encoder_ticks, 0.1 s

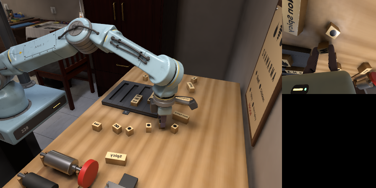R joints -26 66 -51 56 22 89 111, 733 80 29, 1 0 -100, 45 -89 0, 27. Torso joints 448. Base. Camera 843 -388 449, -32 78 -54, 93 37 -1
1752,2804,1467,2687,2294,3060,3310,27,448,0,0,2048

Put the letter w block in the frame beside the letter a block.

1752,2797,1465,2684,2285,3071,3309,19,448,0,0,2048
